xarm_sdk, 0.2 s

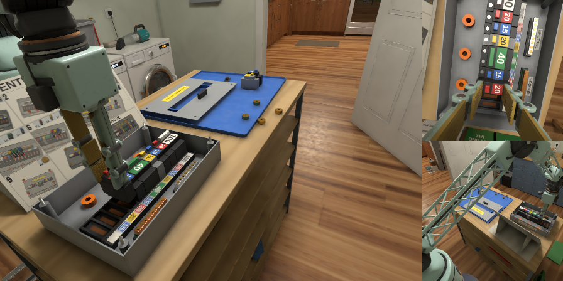R 905 -276 998, 0 0 -100, 100 6 0, 43. Base. Camera 1305 -487 1312, -46 69 -55, 86 51 -9
arm.set_servo_cartesian([905.0, -275.6, 997.9, 180.0, -0.1, 93.4])
arm.set_gripper_position(207)
base.move(0.0, 0.0, 0.0)

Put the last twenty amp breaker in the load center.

arm.set_servo_cartesian([905.0, -275.6, 986.9, 179.9, -0.1, 93.4])
arm.set_gripper_position(160)
